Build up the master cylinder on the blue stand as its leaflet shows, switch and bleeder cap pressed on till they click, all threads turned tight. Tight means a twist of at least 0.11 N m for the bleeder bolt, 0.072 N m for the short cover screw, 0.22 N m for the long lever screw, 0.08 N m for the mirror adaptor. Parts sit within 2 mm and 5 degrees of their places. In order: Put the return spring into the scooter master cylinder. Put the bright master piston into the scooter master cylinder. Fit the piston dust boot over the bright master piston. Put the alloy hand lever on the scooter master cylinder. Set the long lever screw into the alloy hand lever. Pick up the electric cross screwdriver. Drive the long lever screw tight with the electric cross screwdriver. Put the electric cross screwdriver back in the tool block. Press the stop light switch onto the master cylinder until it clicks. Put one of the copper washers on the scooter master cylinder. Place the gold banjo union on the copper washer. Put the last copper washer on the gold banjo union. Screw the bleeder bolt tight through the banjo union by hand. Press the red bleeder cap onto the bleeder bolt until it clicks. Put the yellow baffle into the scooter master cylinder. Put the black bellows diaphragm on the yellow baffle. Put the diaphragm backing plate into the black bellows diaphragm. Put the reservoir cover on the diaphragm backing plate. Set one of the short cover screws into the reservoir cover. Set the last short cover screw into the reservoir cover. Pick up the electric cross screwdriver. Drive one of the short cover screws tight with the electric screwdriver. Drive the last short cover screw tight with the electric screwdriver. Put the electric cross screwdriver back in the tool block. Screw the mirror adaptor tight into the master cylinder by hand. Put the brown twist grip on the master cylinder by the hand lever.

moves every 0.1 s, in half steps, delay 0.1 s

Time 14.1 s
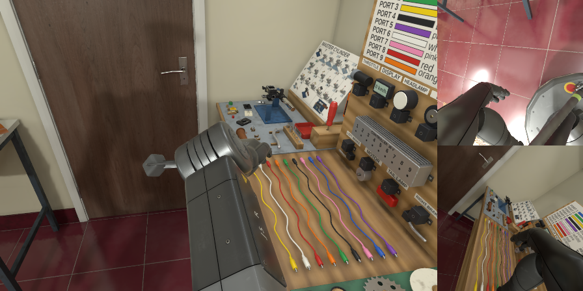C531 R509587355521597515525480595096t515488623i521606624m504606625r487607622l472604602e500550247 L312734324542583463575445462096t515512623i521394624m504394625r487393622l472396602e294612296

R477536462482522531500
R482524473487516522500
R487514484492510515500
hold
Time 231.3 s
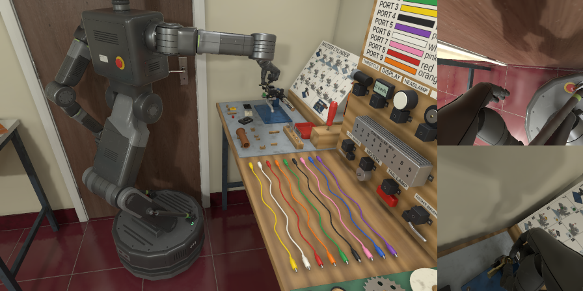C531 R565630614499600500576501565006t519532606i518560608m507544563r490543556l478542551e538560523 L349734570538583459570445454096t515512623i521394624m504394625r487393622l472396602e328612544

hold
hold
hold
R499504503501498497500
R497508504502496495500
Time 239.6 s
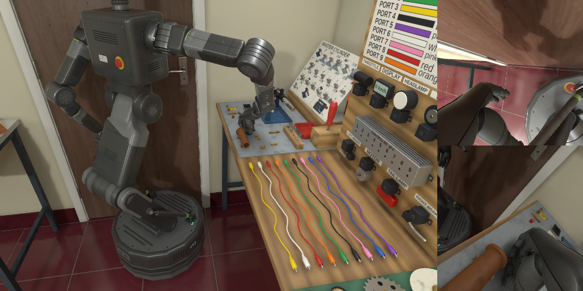C531 R529661540500600500452500588002t517534606i519559607m507544569r491541561l479540555e527556473 L349734570538583459570445455096t515512623i521394624m504394625r487393622l472396602e328612544

Rm500500497l500500498
hold
Rm500501498r499501499l500501499
R500500500
R500490500
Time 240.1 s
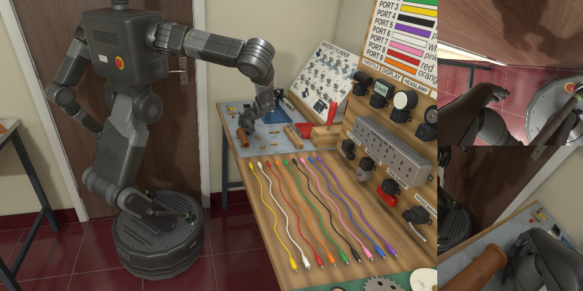C531 R529661540500600500452500588003t517534606i519559607m507544566r490541558l479540553e527556473 L349734570538583459570445455096t515512623i521394624m504394625r487393622l472396602e328612544

R503476505500502500500m500500499r500501499l500501499
R510464520500508500500
R517456538500516500500
R526450561500528500500
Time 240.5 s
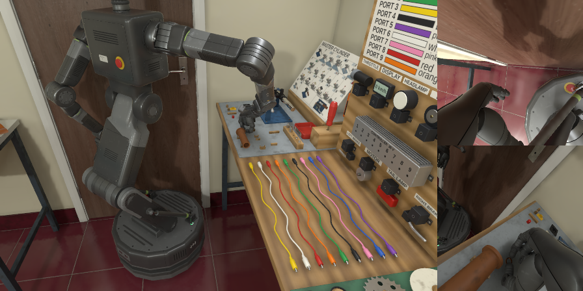C531 R531657541500600500455500589003t517534606i519558607m507544565r490542557l478541552e526555471 L349734570538583459570445454096t515512623i521394624m504394625r487393622l472396602e328612544

R534442577500536500500
R540440585500542500500
R541440587500546500500
R540444589500548500500
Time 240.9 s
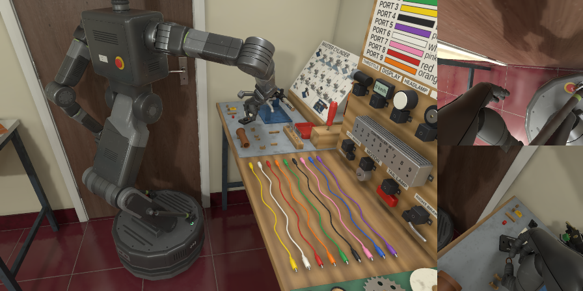C531 R536648554500600500474500597003t517534606i519558607m507544564r490542557l478542552e527554472 L349734570538583459570445455096t515512623i521394624m504394625r487393622l472396602e328612544

R540446589500548500500t501504498i500496499e521498534
R540448589500550500500e525498546
R544448592500552500500e527496554
R542454593500552500500e527498558
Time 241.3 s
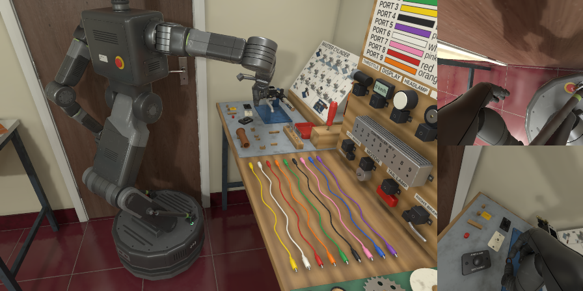C531 R545636573500600500510500599003t518534606i518558608m507544564r490542557l478542552e532555482 L349734570538583459570445454096t515512623i521394624m504394625r487393622l472396602e328612544

R544458592499552498500
R545462594499554498500
R546468598500556500500
R545478598502554499500
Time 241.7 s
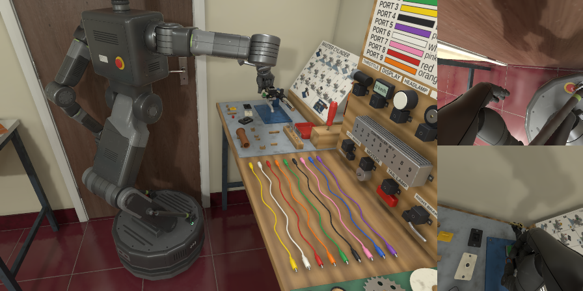C531 R554628591500600500544500590003t518534606i518558608m507544564r490542557l478542552e537555498 L349734570538583459570445454096t515512623i521394624m504394625r487393622l472396602e328612544

R545488598502552499500
R538504586500544500500e509506603
R532518573500538500500e503508595
R523526551499526498500e498512568
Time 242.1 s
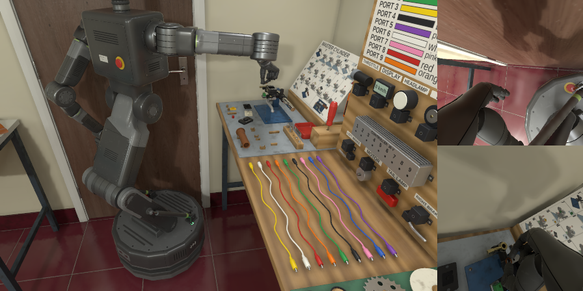C531 R562627609499600501570500571003t518534606i518558608m507544564r490542557l478542552e539556517 L349734570538583459570445455096t515512623i521394624m504394625r487393622l472396602e328612544

R514526533499516498500e496518547
R508516516t500503499
R504506507500502500500t500502499i501498498m500500501r500500501l501499501
Rm500500502r500500502l501499502
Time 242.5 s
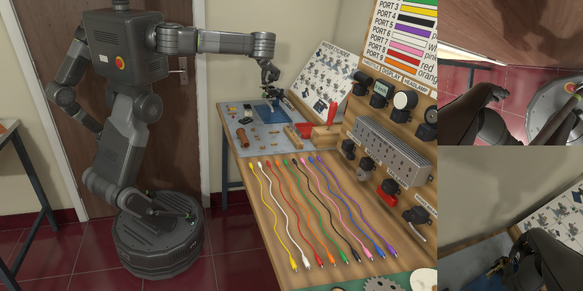C531 R564630615500600500577500564003t518534606i518558608m507544564r490542557l478542552e538559523 L349734570538583459570445455096t515512623i521394624m504394625r487393622l472396602e328612544

Ri500498499m500500503
Rr500500502
R499500503
R499502503496500502500
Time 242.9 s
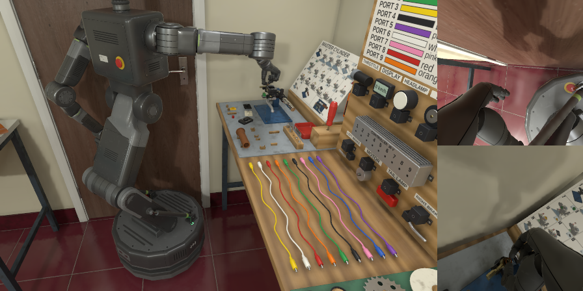C531 R564631614500600500577500564003t518534606i518558608m507544567r490542560l479541554e538559523 L349734570538583459570445455096t515512623i521394624m504394625r487393622l472396602e328612544

R498506505
R500506504
R499506503
hold
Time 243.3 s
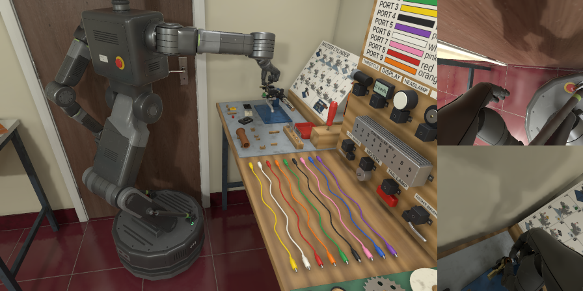C531 R564632615499600499577501564003t518534606i518558608m507544567r490542560l479541554e538559524 L349734570538583459570445455096t515512623i521394624m504394625r487393622l472396602e328612544

hold
hold
Rt500501500
Rt500500501i500499500
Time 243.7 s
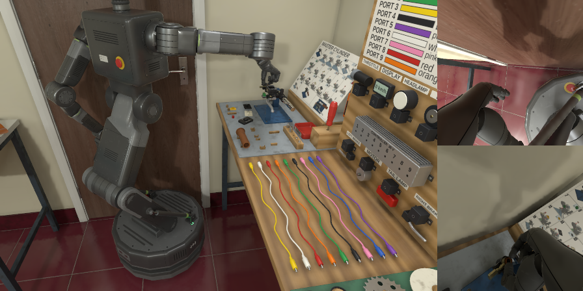C531 R564632614499600499577501564003t518534606i518558608m507544567r490542560l479541554e538559524 L349734570538583459570445455096t515512623i521394624m504394625r487393622l472396602e328612544

Rt500499500i500501500
Rt500498500i500503500
Rm500500501l500500501
Rt500499500i500502500m500499503r500499503l500499502
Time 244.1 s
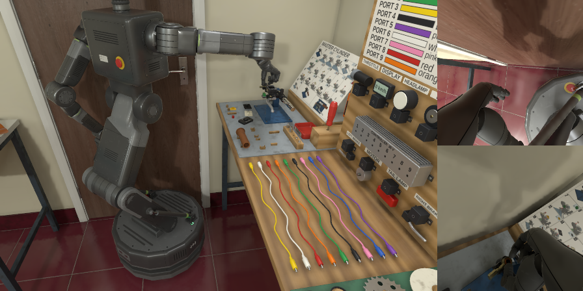C531 R564632615499600499577501564005t518532607i518560608m507544567r490542560l479541554e538559524 L349734570538583459570445455096t515512623i521394624m504394625r487393622l472396602e328612544

R500496504m500499505r500498503l500498503
R500490504r500498503
R499478503m499500503r500500502l500500502
R501468502r500500502l501500502
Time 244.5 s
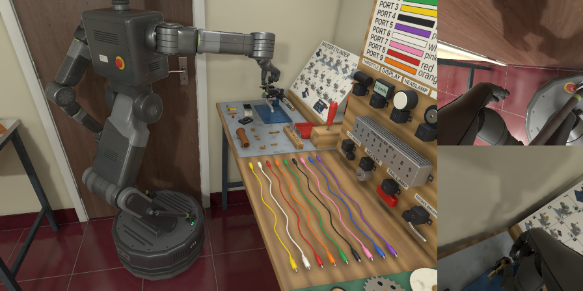C531 R564630615499600499577501564005t518532607i518561608m507543573r490540564l478539557e538558524 L349734570538583459570445455096t515512623i521394624m504394625r487393622l472396602e328612544

R501464502m500500502
R499466503r500500502
R499476503l500500501
R499488503
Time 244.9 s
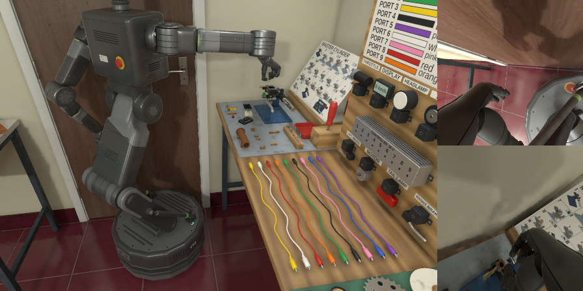C531 R564624615499600499577501564005t518532607i518561608m506543574r490540566l479539559e538556523 L349734570538583459570445454096t515512623i521394624m504394625r487393622l472396602e328612544

hold
hold
R495486498500496500500
R488476495499490498500
R487472493501488497500
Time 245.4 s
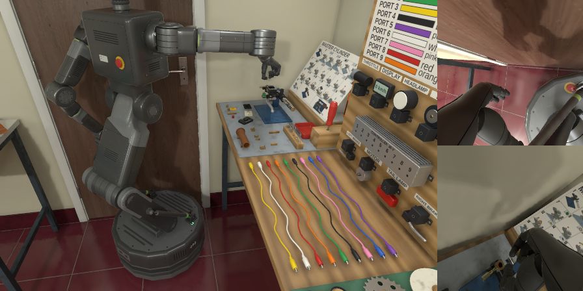C531 R564622614499600499576501565006t518532607i518561608m507543574r490540566l479539560e539555521 L349734570538583459570445455096t515512623i521394624m504394625r487393622l472396602e328612544

R490478494
R496488497500496500500
hold
R499500503
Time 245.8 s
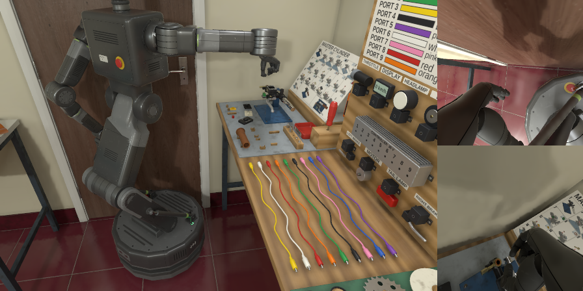C531 R562618613500600499572500569006t518532607i518561608m507543574r490540566l479539560e539554519 L349734570538583459570445454096t515512623i521394624m504394625r487393622l472396602e328612544

hold
hold
Rt500500501i499502502
Rt500493509i497510511
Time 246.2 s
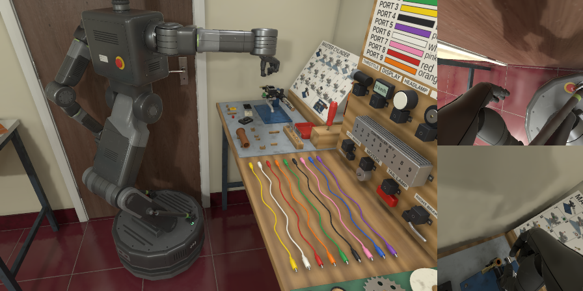C531 R562618613500600499572500569006t518532607i518562608m507543574r490540566l479539560e539554519 L349734570538583459570445454096t515512623i521394624m504394625r487393622l472396602e328612544

Rt500478517i496527517
Rt500464515i497535513
Rt500467507i500529504
Rt498479500
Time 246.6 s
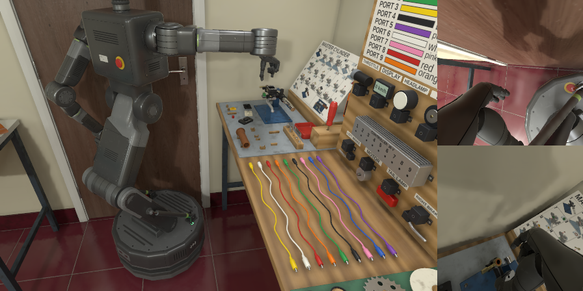C531 R562618613500600499572500569058t518498625i514598625m507543575r490540566l479539560e539554519 L349734570538583459570445454096t515512623i521394624m504394625r487393622l472396602e328612544

Rt497490498i501507498
hold
hold
R503504505491500509500t500503501i500497501
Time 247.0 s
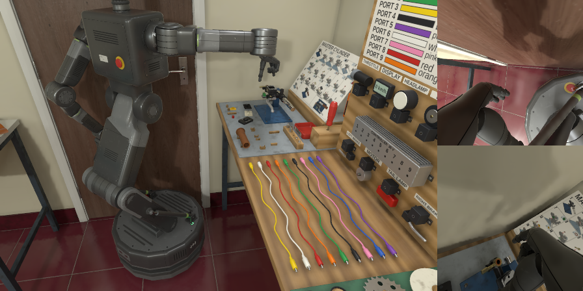C531 R562618613500600499572500569071t515488623i515605623m507543575r490540566l479539560e539554519 L349734570538583459570445455096t515512623i521394624m504394625r487393622l472396602e328612544

R505510506482500518500t500513502i500487502
R504512509477500525500t500517502i500482502
R504514507477500525500t500514501i500485501e495492552
R501510506480500523500t500510500i500488500e494496546
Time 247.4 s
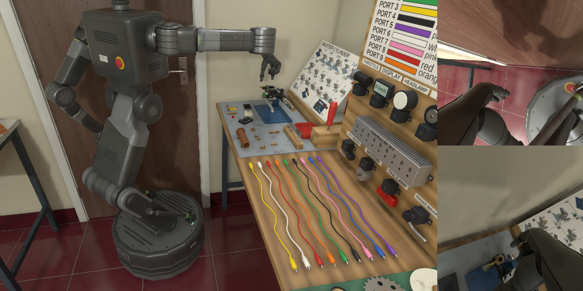C531 R562621613488599488571517568050t515502625i515590626m507543575r490540566l479539560e538554524 L349734570538583459570445455096t515512623i521394624m504394625r487393622l472396602e328612544

R503508505484500517500t500510500i500489500
R500506504490500512500t500511500i500489500
Rt500510500i500488500
Rt500509500i500487500
